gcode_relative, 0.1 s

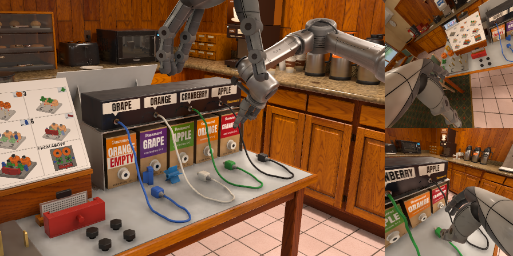R 617 -322 209, 49 -12 -87, -7 -99 10, 44, tips 14 21 134, 25 81 135, 7 81 136, -10 44 71. L 431 491 508, 0 0 -100, -100 0 0, 104, tips 9 10 133, 25 -112 135, 7 -113 135, -11 -113 131. Base. Camera 260 997 580, 36 -89 -28, -93 -38 2

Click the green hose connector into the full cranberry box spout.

T1 G91 G1 X3.2 Y-10.8 Z-25.7 A1.0 B-1.2 C-4.2 S44.0
